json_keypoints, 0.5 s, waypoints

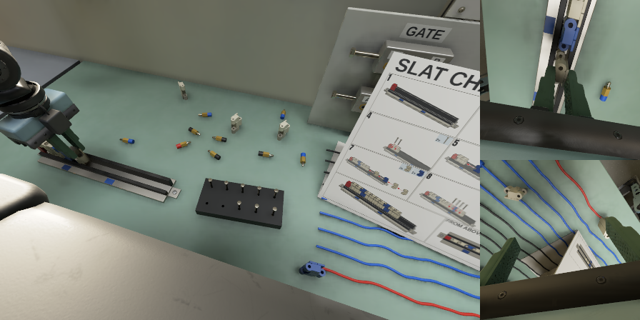R 337 -574 156, 1 1 -100, -86 51 0, 110. L 357 468 66, -1 0 -100, 100 -1 -1, 13. Base. Head 17 54. Camera 188 21 436, 56 17 -81, 30 -95 0
{"right": {"points": [336.0, -575.5, 276.4, 392.9, -607.7, 156.6, 281.2, -541.2, 156.3]}, "left": {"points": [357.9, 467.6, 186.4, 373.8, 467.8, 66.3, 340.6, 468.2, 66.5]}, "base": [0.0, 0.0, 0.000], "head": [0.302, 0.949]}

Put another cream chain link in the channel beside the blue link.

{"right": {"points": [336.4, -575.4, 276.3, 393.3, -607.5, 156.5, 281.5, -541.1, 156.2]}, "left": {"points": [357.9, 481.0, 175.0, 367.8, 481.1, 55.0, 347.6, 481.4, 55.0]}, "head": [0.301, 0.947]}
